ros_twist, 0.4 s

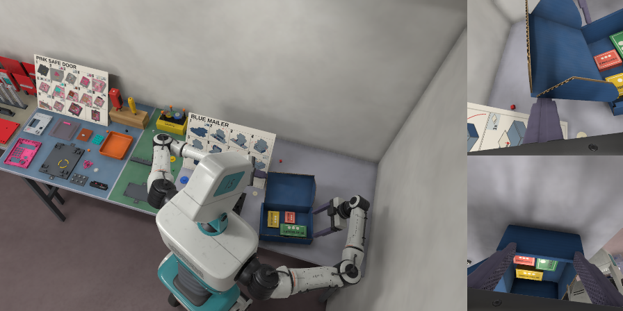R 485 -221 79, -30 41 -86, -81 -59 0, 100. L 500 68 142, 61 -43 -67, -76 -55 -34, 0. Base. Camera -284 -373 1696, 41 34 -84, 66 -75 2

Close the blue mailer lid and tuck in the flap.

right_twist: {linear: {x: 0.000, y: 0.000, z: 0.000}, angular: {x: 0.00, y: 0.00, z: 0.00}}
right_gripper: {position: 0.100}
left_twist: {linear: {x: -0.169, y: -0.117, z: 0.088}, angular: {x: 0.16, y: 0.11, z: 0.08}}
left_gripper: {position: 0.000}
cmd_vel: {linear: {x: 0.000, y: 0.000}, angular: {z: 0.000}}
